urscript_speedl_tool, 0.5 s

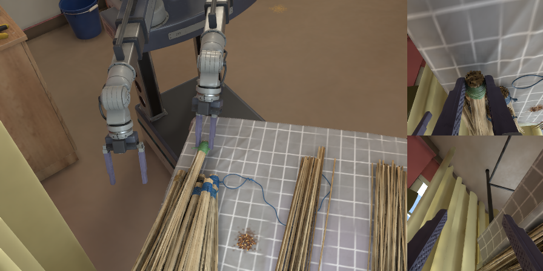R -303 917 713, -1 91 -42, 100 0 -3, 80. L -89 905 815, -15 86 -49, 95 0 -30, 27. Camera 951, -7 73 68, 99 10 0

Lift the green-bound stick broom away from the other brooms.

speedl(in_tool([0.000, 0.000, 0.000, 0.00, 0.00, 0.00]), a=5) # right
rq_move(0) # right
speedl(in_tool([0.002, 0.001, -0.002, 0.00, 0.00, 0.00]), a=5) # left
rq_move(52) # left
